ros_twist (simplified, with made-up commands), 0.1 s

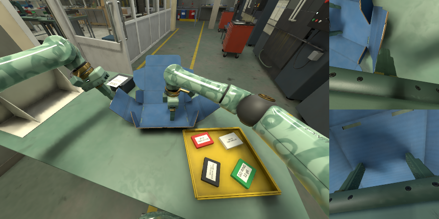R 578 -37 15, 0 0 -100, -100 -2 0, 90. L 568 240 125, 1 -43 -90, -2 90 -43, 0. Base. Head 0 46. Camera 180 0 440, 70 0 -72, 0 -100 0

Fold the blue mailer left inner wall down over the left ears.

right_twist: {linear: {x: 0.000, y: 0.000, z: 0.000}, angular: {x: 0.00, y: 0.00, z: 0.00}}
right_gripper: {position: 0.090}
left_twist: {linear: {x: 0.000, y: 0.000, z: 0.000}, angular: {x: 0.00, y: 0.00, z: 0.00}}
left_gripper: {position: 0.000}
cmd_vel: {linear: {x: 0.000, y: 0.000}, angular: {z: 0.00}}
head: {pan: 0.00, tilt: 0.00}
